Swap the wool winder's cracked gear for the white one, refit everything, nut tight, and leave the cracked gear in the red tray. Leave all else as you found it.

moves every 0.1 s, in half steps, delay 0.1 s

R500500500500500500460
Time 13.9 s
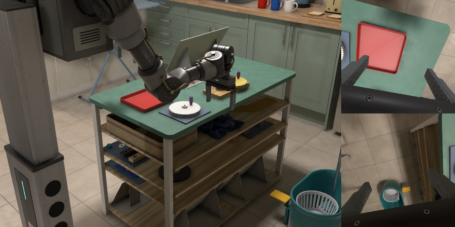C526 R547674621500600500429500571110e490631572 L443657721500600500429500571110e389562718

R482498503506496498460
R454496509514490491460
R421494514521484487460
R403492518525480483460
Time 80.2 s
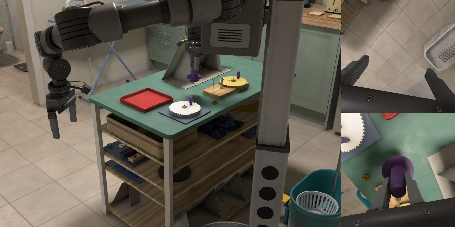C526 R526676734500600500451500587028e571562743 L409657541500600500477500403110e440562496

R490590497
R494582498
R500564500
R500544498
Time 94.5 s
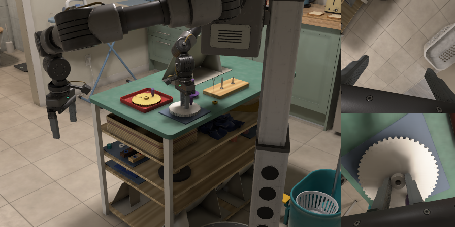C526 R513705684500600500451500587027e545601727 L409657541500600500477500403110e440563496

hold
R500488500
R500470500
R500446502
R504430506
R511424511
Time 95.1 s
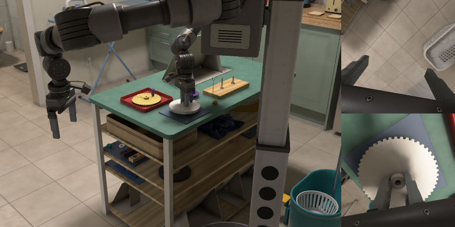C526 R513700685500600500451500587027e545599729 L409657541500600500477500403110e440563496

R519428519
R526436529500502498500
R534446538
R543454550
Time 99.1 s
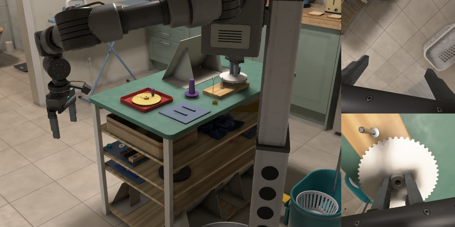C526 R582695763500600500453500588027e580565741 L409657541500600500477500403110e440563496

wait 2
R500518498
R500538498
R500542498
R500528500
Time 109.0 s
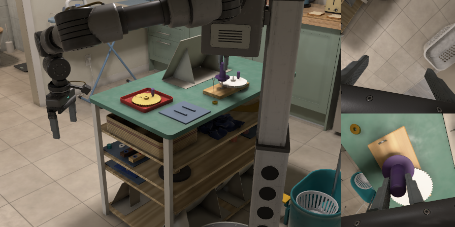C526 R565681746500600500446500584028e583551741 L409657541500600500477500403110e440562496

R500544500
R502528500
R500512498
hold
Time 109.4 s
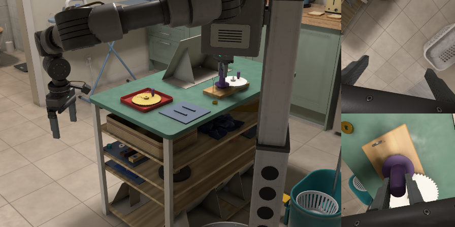C526 R565690746500600500446500584028e580559742 L409657541500600500477500403110e440562496

R500502500
hold
hold
R500502500500500500512
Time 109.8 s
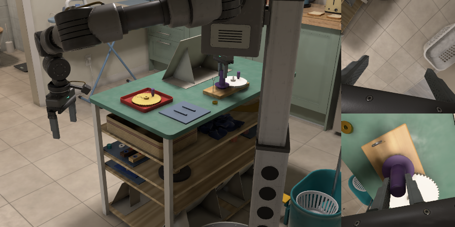C526 R565690746500600500446500584028e580559742 L409657541500600500477500403110e440562496

hold
hold
hold
hold
hold
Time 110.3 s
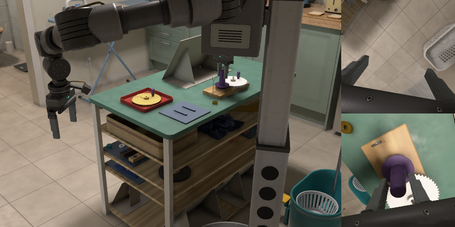C526 R565690746500600500446500584040e580560742 L409657541500600500477500403110e440562496

R500484498
R500456498
R500432498
R500422496500498500500
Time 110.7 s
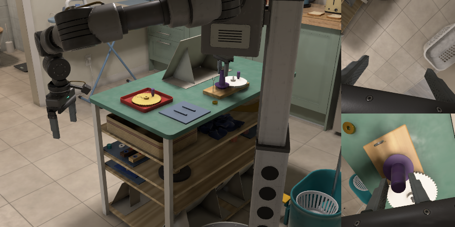C526 R565686746500600500446500584040e581557742 L409657541500600500477500403110e440562496

R495432482e528446494
R488450465e526462493
R479470441
R473482419498498500500
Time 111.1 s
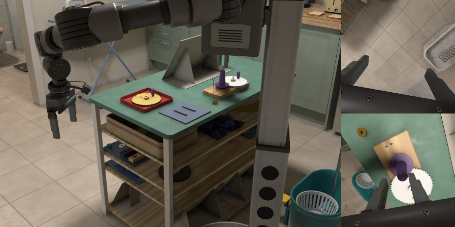C526 R563674741500600500446500584040e586546741 L410657541500600500477500403110e440562496

R469488410500496500500
R469496412
R474508423500498500500
R478520431
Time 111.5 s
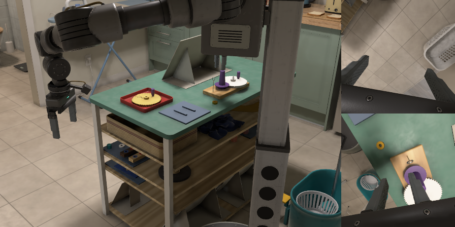C526 R558672725500600501444500583040e585547741 L409657541500600500477500403110e440562496

R481532441498498500500
R481544447
R484556457500498500500
R488564465500498500500
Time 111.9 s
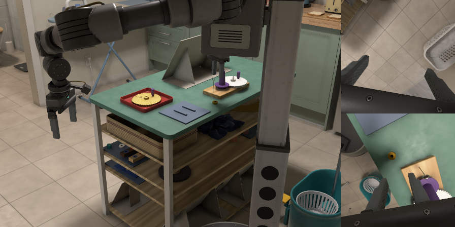C526 R554678714500600500443500582040e581556742 L409657541500600500477500403110e440563496

R492572472
R495580480500498500500
R495584484
R497580490500496500500
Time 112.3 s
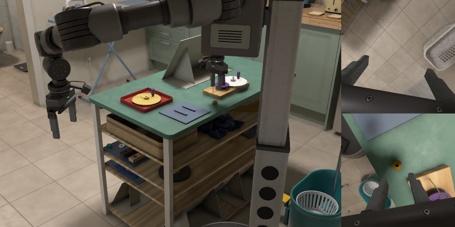C526 R552693709500600500442500582040e574569741 L409657541500600500477500403110e440563496

R500560496
R500530498
R500508500
hold
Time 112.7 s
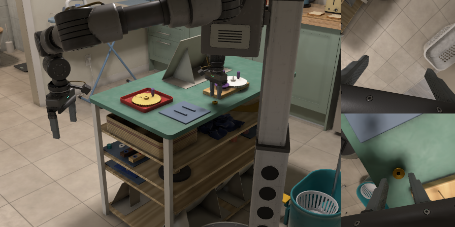C526 R552703708500600500441501581040e571579739 L409657541500600500477500403110e440563496

R500500500
R500504500
R500524502
R498546502
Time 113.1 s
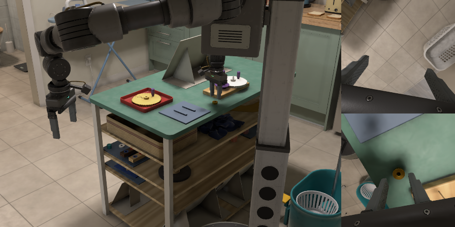C526 R552703708500600500441500581040e571579739 L409657541500600500477500403110e440563496

R500548502
R500536500
R500518500
hold
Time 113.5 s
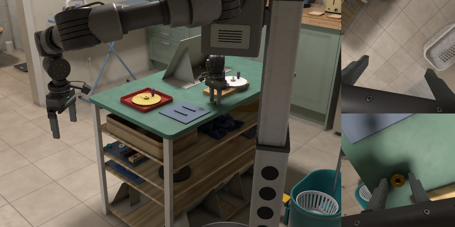C526 R552711709500600500441500581040e569585737 L409657541500600500477500403110e440563496

hold
hold
R500500500502500500460
hold
hold
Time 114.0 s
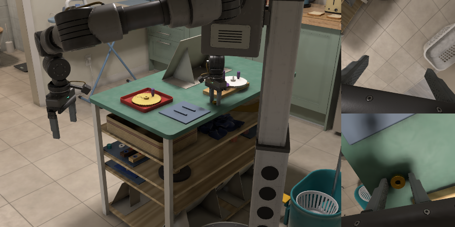C526 R552711709500600500441500581036e569586736 L409657541500600500477500403110e440563496

hold
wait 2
R500488500
R500472500
R500448502
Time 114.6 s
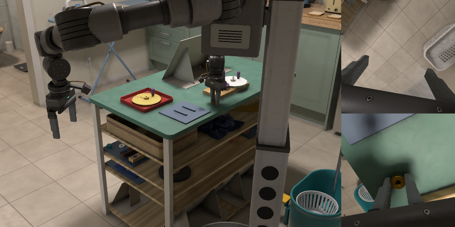C526 R552711709500600500441500581025e569586737 L409657541500600500477500403110e440563496

R502428502
R504416506
R509414510498498500500
R511422519
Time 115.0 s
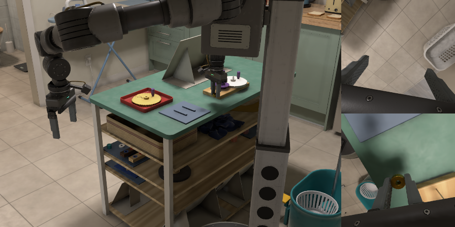C526 R552699709500600501441500581025e572576740 L409657541500600500477500403110e440563496

R513430525
R520440533
R522444543
R529452550500498500500
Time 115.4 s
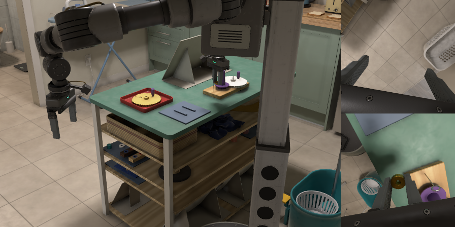C526 R555685714500600500440500580025e578563742 L409657541500600500477500403110e440563496

R531458560
R538468566
R540476576
R547486582500498500500
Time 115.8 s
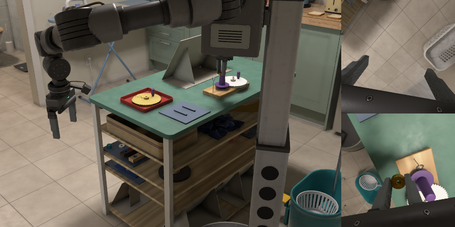C526 R560677724500600500440500580025e583551741 L409657541500600500477500403110e440563496

R549494589e520474495
R551500593
R551506593502498500500
R551512589
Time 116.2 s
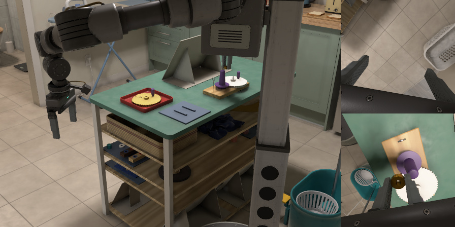C526 R569675741500600500439500579025e586545740 L409657541500600500477500403110e440563496

R547520580500498500500
R538528568500498500500
R531536556
R522544541
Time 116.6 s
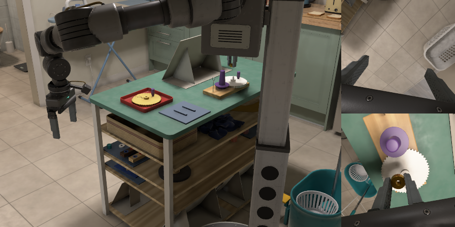C526 R578679756500600500438500578025e585548741 L409657541500600500477500403110e440563496

R516552527
R509556516
R504552508
R500538502
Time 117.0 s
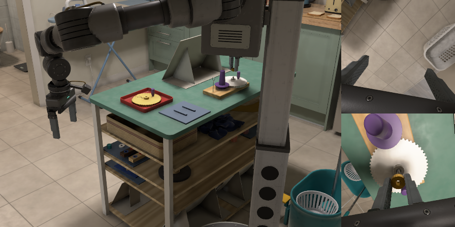C526 R582688762500600500438500578025e582558741 L409657541500600500477500403110e440563496

hold
hold
R500498498500498500500
hold
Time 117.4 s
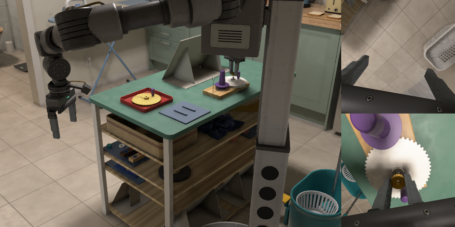C526 R582693763500600500438500578025e580563741 L409657541500600500477500403110e440563496

R500500500
hold
R500502500
R498504498
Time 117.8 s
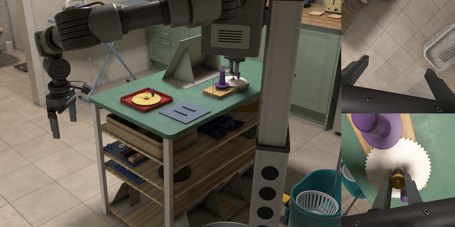C526 R582693763500600500437500578025e580564741 L409657541500600500477500403110e440563496

R498508498
R500512500
R500514500
R500514500
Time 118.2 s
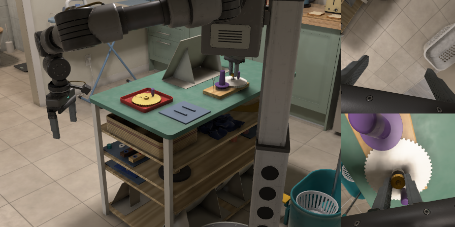C526 R582695762500600500437500578025e580565741 L409657541500600500477500403110e440563496

R500512500
R500512498
R500508498
hold
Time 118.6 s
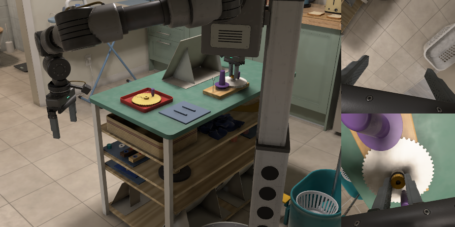C526 R582697763500600500437500578025e579568741 L410657541500600500477500403110e440563496

hold
hold
R500504498500546500500
R500504498500590502500
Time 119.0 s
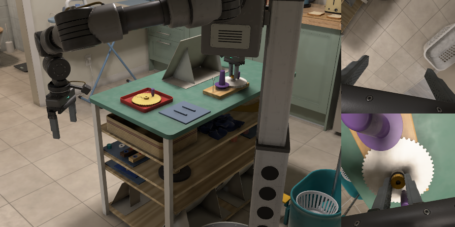C526 R582697763500600500438500578025e579568741 L409657541500600500477500403110e440563496

R500504498500618502500
R500504498500622500500
R500502498500624500500
R500502498500624500500
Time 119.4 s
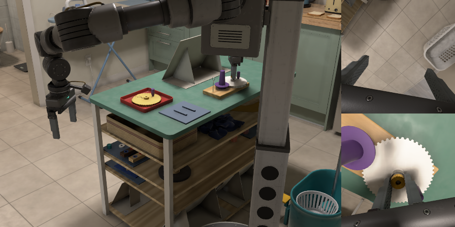C526 R582697763500600500506500600025e579568740 L409657541500600500477500403110e440563496

R500502498500624500500
R500502498500624500500
R500502498500624500500
R500502498500624500500
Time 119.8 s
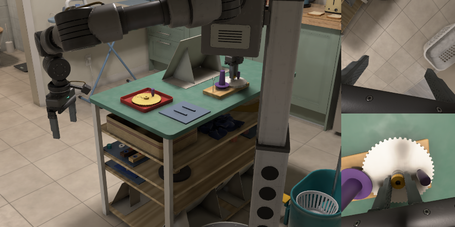C526 R582697763500600500576500565025e580568740 L409657541500600500477500403110e440563496

R500502498500624500500
R500502498500624500500
R500502498500624500500
R500502498500624500500
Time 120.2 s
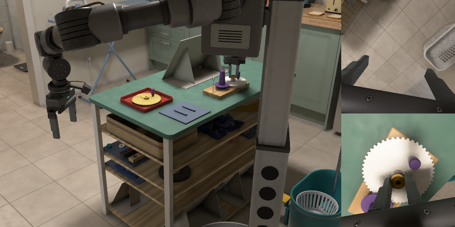C526 R582697763500600500600500490025e581568740 L409657541500600500477500403110e440563496

R500502498500622500500
R500502498500622500500
R500502498500624500500
R500502498500624500500
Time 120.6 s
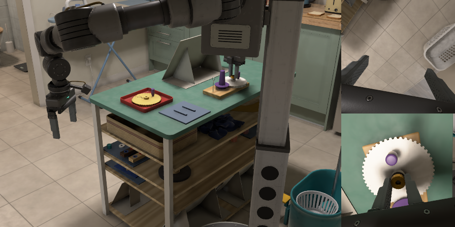C526 R582698763500600500562500422025e581568740 L409657541500600500477500403110e440563496

R500502498500624500500e496502500
R500502498500624500500
R498502498500622500500
R498502498500622500500
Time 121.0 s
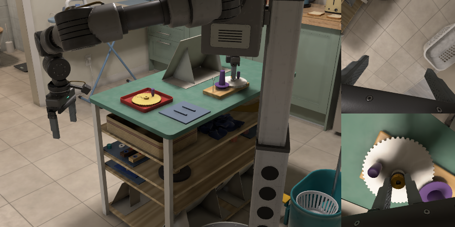C526 R582698763500600500487500401025e581568740 L409657541500600500477500403110e440562496

R500502498500624500500
R500502498500624500500
R500502498500624500500
R500502498500616500500
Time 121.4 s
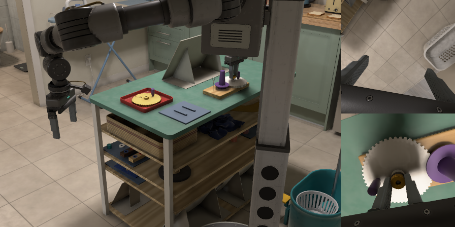C526 R582698763500600500420500440025e582568740 L409657541500600500477500403110e440562496

R500502498500578500500
R500502498500536500500
hold
R500502498500502500500
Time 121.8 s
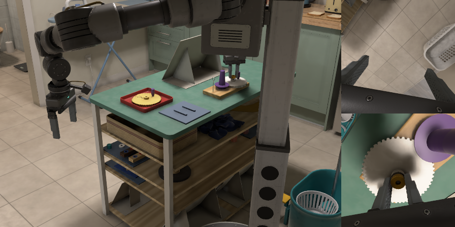C526 R582698763500600500402500481025e582568740 L409657541500600500477500403110e440562496

hold
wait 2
R500502498500498500515
hold
hold
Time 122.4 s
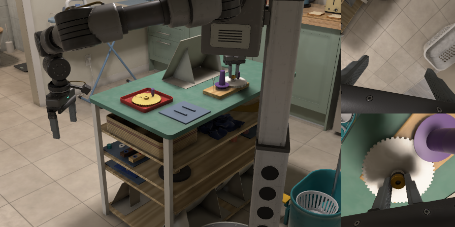C526 R582698763500600500402500481025e582568740 L409657541500600500477500403110e440562496

R500502500500500500500
hold
R498498500
R498498500500476500500
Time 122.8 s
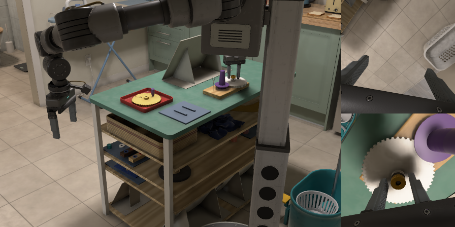C526 R582698763500600500402500481040e582569740 L409657541500600500477500403110e440562496

R500498500500436500500
R500500500500400500500
R500500500500384500500
R500500500500380500500
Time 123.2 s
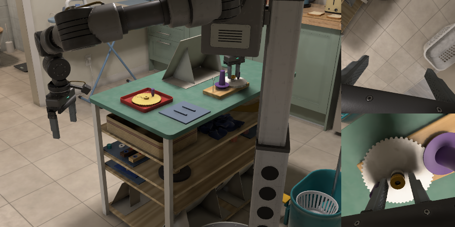C526 R581698763500600500419500441040e582569740 L409657541500600500477500403110e440562496

R502500500500380500500
R502500500500380500500
R500500500500382500500
R500500498500382500500
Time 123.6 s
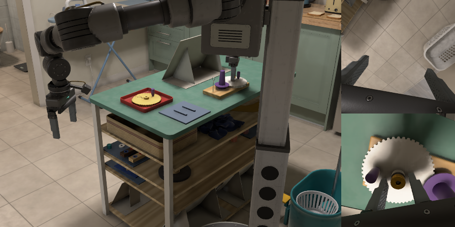C526 R582698763500600500484500401040e582569740 L409657541500600500477500403110e440562496

R500500498500382500500
R500500500502382500500
R500498500502382500500
R500498500500380500500
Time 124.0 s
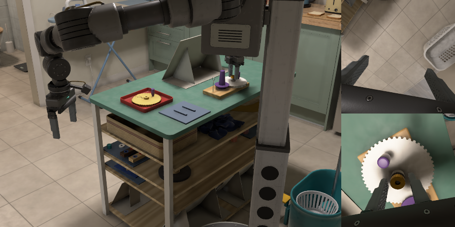C526 R582698763500600500558500418040e581569740 L409657541500600500477500403110e440562496

R500498500500380500500
R500500500500380500500
R498500500500382500500
R500500500500382500500e490500503
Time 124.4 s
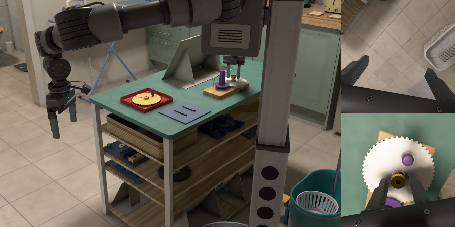C526 R581698763500600500598500483040e581568740 L409657541500600500477500403110e440562496

R502500500500380500500
R500500500500382500500
R502500500500382500500
R500500500500382500500
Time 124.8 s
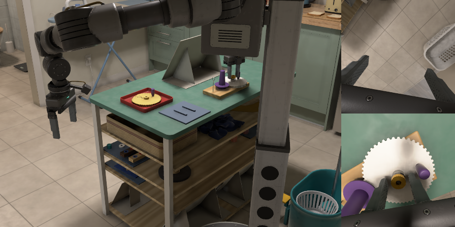C526 R582698763500600500582500557040e580568740 L409657541500600500477500403110e440562496

R500500500500382500500
R500500498500382500500
R500500498500382500500
R500500500500380500500
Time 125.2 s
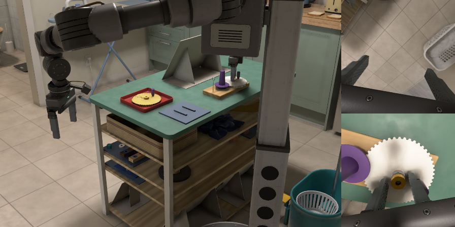C526 R582698762500600500520500598040e579568740 L409657541500600500477500403110e440562496

R500500500500380500500
R500498500500396500500
R500498500500422500500
R502498502500452500500
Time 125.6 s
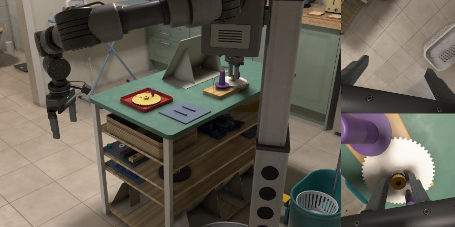C526 R581698763500600500449500586040e579568740 L409657541500600500477500403110e440562496

R502498500500478500500
hold
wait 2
R500500500500500500460
hold
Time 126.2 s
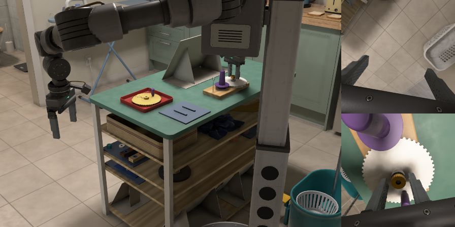C526 R582698763500600500437500578040e579568740 L409657541500600500477500403110e440562496

hold
hold
hold
hold
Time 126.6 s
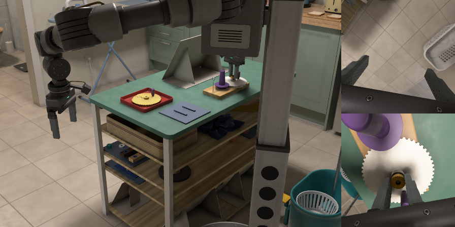C526 R582698763500600500437500578026e579568740 L409657541500600500477500403110e440562496

R500500500500524500500
R500500500500566500500
R500500500500604500500
R502500500500620500500
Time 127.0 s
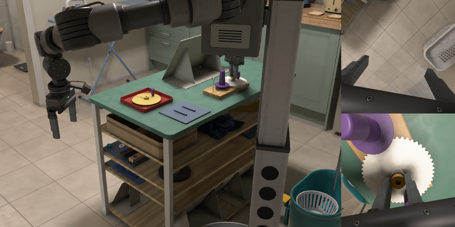C526 R582698763500600500459500591026e579568740 L409657541500600500477500403110e440562496

R502500500500622500500
R502500500500622500500
R500500500500624500500
R500500500500622500500
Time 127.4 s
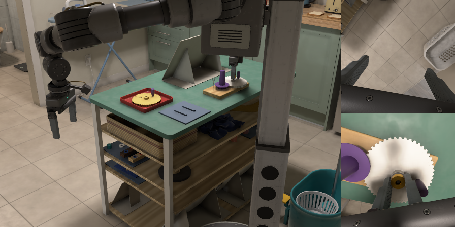C526 R582698763500600500536500593026e580568740 L409657541500600500477500403110e440562496

R500500500500622500500
R500500500500622500500
R500500500500624500500
R500500500500624500500
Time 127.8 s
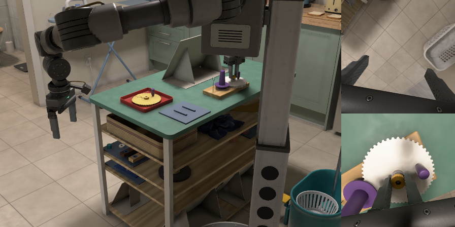C526 R582698763500600500592500539026e580568740 L409657541500600500477500403110e440562496

R500500500500622500500
R500498500500622500500
R500498500500624500500e496500502
R500498500500622500500
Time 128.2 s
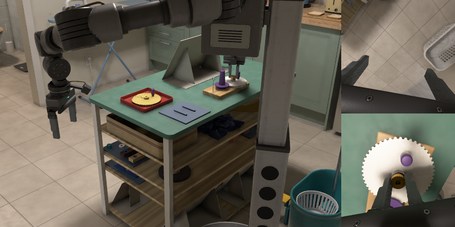C526 R582698763500600500592500461026e581568740 L409657541500600500477500403110e440562496

R500498500500622500500
R500498500500622500500
R502498500500624500500
R502498500500624500500
